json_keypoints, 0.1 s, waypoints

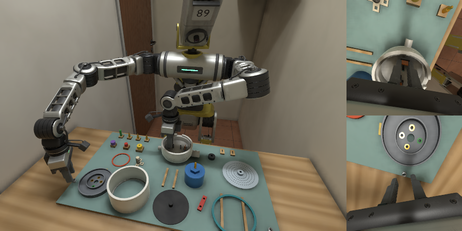R 556 -373 53, 0 0 -100, 87 49 0, 31. L 336 -45 72, 0 0 -100, -100 1 0, 15. Base. Camera 915 73 583, -83 -15 -53, -19 98 1
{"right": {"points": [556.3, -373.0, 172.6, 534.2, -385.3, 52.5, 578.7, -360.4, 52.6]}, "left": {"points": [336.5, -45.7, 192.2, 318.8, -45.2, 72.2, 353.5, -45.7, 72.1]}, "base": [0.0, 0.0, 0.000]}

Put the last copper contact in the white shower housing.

{"right": {"points": [556.3, -373.6, 172.6, 534.2, -385.9, 52.5, 578.6, -361.0, 52.6]}, "left": {"points": [336.0, -45.6, 187.7, 326.1, -45.3, 67.7, 346.1, -45.6, 67.7]}, "base": [-0.1, 0.0, 0.000]}
